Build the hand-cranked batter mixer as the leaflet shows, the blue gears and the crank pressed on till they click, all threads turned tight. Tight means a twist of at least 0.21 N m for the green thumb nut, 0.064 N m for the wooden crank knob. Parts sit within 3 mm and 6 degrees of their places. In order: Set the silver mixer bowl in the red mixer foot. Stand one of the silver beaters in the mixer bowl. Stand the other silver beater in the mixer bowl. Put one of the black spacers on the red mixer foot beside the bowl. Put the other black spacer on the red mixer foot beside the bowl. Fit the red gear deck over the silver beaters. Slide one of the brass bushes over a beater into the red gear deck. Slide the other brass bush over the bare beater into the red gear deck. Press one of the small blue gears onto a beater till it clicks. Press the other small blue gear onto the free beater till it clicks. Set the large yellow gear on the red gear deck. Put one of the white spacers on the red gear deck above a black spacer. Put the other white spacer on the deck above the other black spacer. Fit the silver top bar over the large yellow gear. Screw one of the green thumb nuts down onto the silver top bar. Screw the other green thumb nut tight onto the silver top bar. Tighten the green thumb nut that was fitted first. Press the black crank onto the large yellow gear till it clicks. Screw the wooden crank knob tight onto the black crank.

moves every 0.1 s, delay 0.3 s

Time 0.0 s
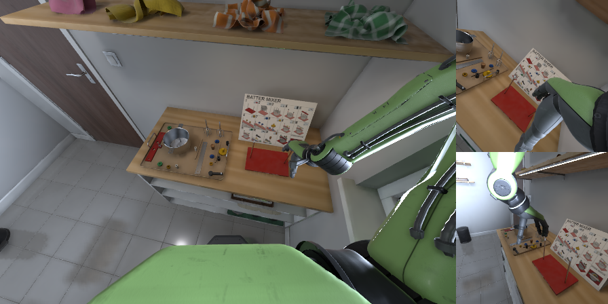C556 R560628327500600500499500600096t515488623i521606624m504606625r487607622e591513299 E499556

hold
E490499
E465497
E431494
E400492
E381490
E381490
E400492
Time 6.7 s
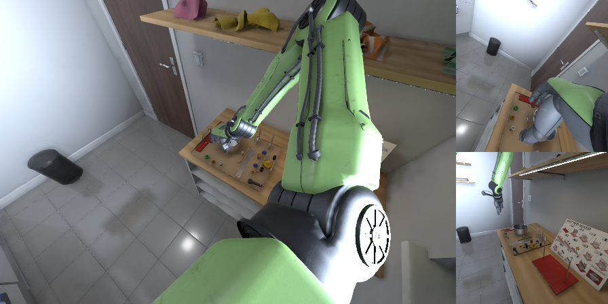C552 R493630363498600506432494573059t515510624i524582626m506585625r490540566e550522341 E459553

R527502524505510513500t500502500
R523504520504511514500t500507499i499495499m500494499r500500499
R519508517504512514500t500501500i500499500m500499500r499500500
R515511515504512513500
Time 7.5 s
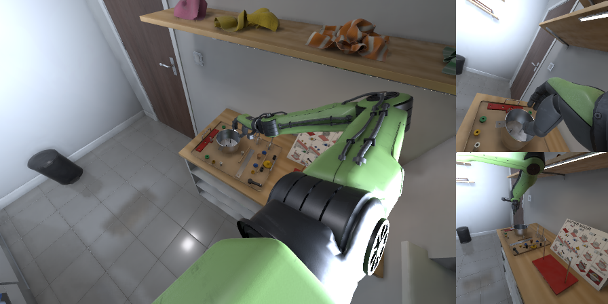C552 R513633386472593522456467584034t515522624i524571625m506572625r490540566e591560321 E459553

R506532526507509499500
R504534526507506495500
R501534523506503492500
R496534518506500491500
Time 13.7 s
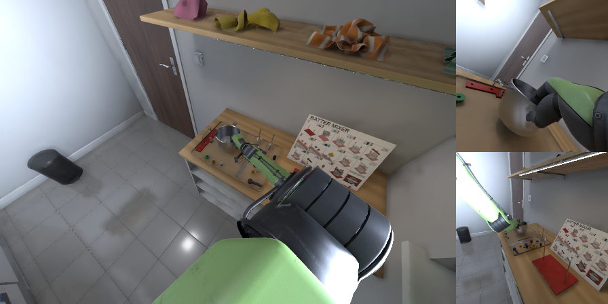C552 R509678403481587545466451580000t515542623i524554625m507554626r490543556e557621301 E459553

hold
hold
R506485503503499501500
R511471505504498501500
R515456504505497501500
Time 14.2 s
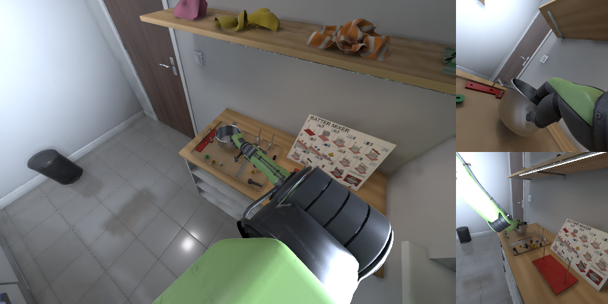C552 R509678403481587545466451580000t515542623i524554625m507554626r490543556e557621301 E459553

R515451501504497500500
R515446499503497499500
R515447497501499498500
R515453496498503496500
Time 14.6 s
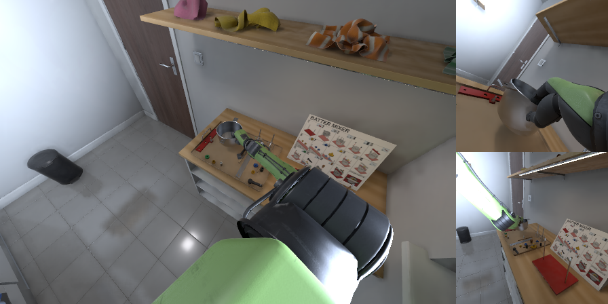C553 R512668404480586547464448578000t515542623i524554625m507554626r490543556e566616302 E459553

R514461495496508495500
R513469495496513495500
R512475495497515496500
R513479494498517497500
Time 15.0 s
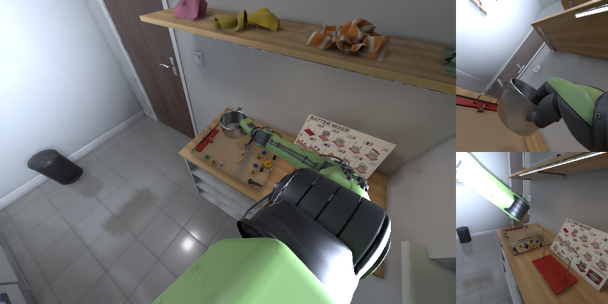C552 R519648403482586547461450578000t515542623i524554625m507554626r490543556e583600306 E459553

R515481493498517497500t507540474m497473482
R516482492499518497500
R518483491500519498500
R519483489500519498500
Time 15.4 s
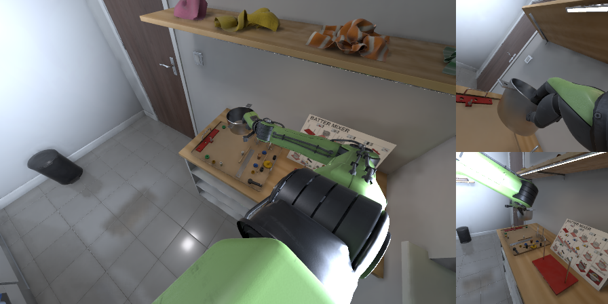C553 R525637400497590543475457587000t515542623i524554625m507554626r490543556e589588311 E459553

R520483488501519498500
R522483487502519498500
R523484486502520498500
R525486485503520498500
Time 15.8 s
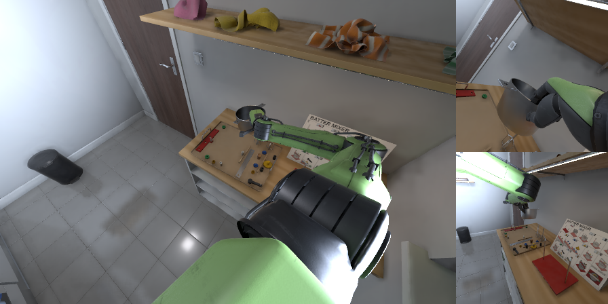C553 R533631396511591541497459591000t515542623i524554625m507554626r490543556e590583313 E459553

R525487483503519499500
R527488482504519498500
R529489481505519497500
R530491480506519496500
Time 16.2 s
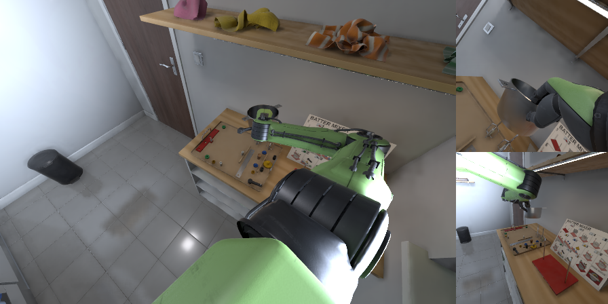C552 R543626390523589538521457588000t515542623i524554625m507554627r490543556e591580314 E459553

R532493479506518495500
R536499476507517494500
R540504475508515493500
R542511473508512492500
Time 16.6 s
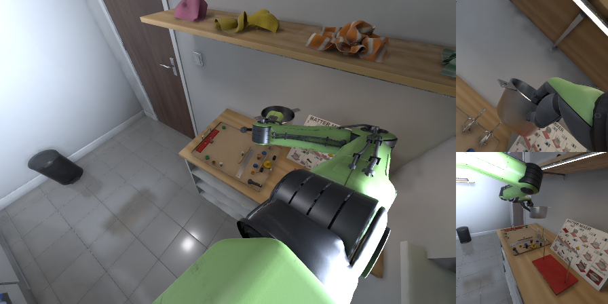C552 R554623383535586536542451577000t515542623i524554625m507554627r490543556e592576314 E459553

R543516473507509493500
R542520471506507495500
R541521469505506497500
R539521467505506498500
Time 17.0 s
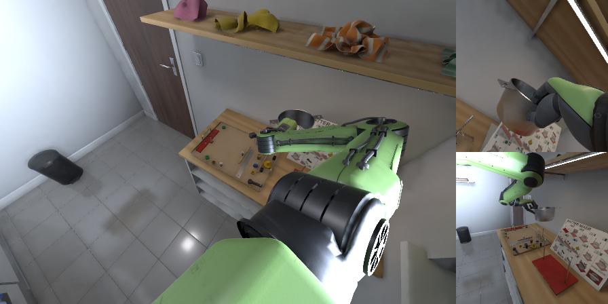C552 R570625373549579535552440561000t515542623i524554625m507554627r490543556e594568315 E459553

R537518466505507500500
R533515467506508502500t508540475m497473481
R527513468505509503500
R519511472504508504500
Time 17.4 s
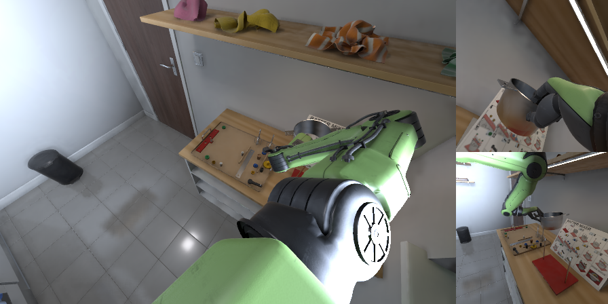C553 R587633361556574537554434552000t515542623i524554625m507554627r490543556e596563314 E459553

R513509475504508504500
R508506479503506503500
R504504482502505503500
R504509484499505503500
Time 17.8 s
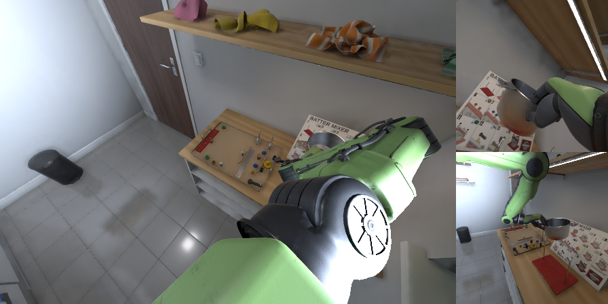C552 R598640349556575536562434541000t516542623i524554625m507554626r490543556e600565308 E459553

R505516484497507504500
R506523485496509505500
R505527488497510506500
R503525493498509505500
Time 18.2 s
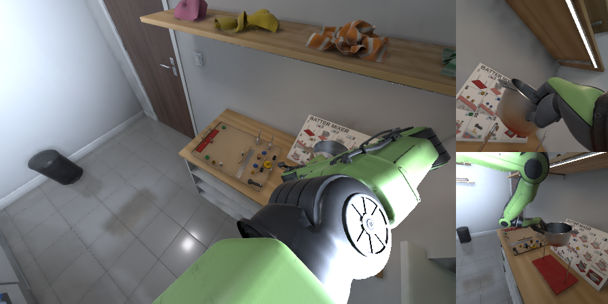C552 R601643341554577533569437535000t516542623i524554625m507554626r490543556e602567303 E459553

R501521497499507504500
R500514499500507502500
R499509500500507501500
R499504500
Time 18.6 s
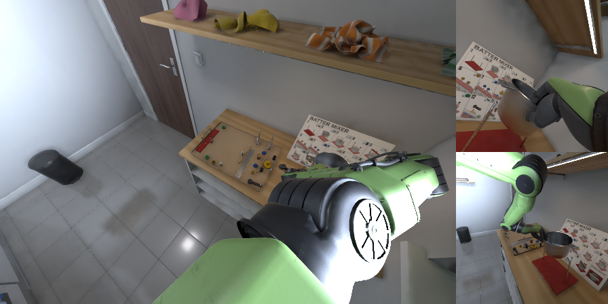C552 R603654336551584521579445528000t516541623i524554625m507554626r490543556e604578292 E459553

hold
hold
hold
hold
